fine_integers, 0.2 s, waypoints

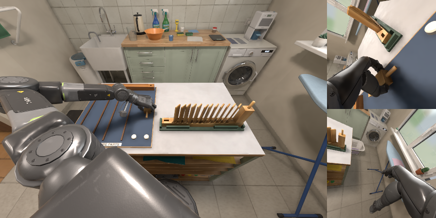R 316 -439 1193, 0 0 -100, 100 0 0, 96, tips 15 -12 123, 21 106 124, 4 106 125, -13 107 122, -28 104 102. L 370 401 883, 28 20 -94, -58 82 1, 40, tips 15 -18 124, 24 -73 126, 7 -73 126, -10 -40 65, -21 -39 59. Base. Head 36 48. Camera 63 46 1411, 53 39 -75, 59 -81 -1
31563,-43865,119348,-22210,-22218,-16,9600,1497,-1208,12305,2111,10567,12423,396,10634,12532,-1253,10670,12162,-2814,10437,10222,37008,40080,88314,-8474,26733,1592,3986,1519,-1818,12436,2353,-7283,12572,655,-7325,12554,-1008,-4037,6516,-2147,-3945,5878,0,0,0,6267,8365

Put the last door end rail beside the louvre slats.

31574,-43877,119339,-22205,-22213,-6,9600,1492,-1200,12307,2112,10562,12425,393,10631,12533,-1256,10666,12164,-2816,10434,10224,37382,39032,92770,-9058,28484,776,2486,1719,-4214,11836,2250,-5984,12270,539,-6117,12142,-1002,-4029,5986,-2086,-3971,5426,-59,0,-2,6291,8365
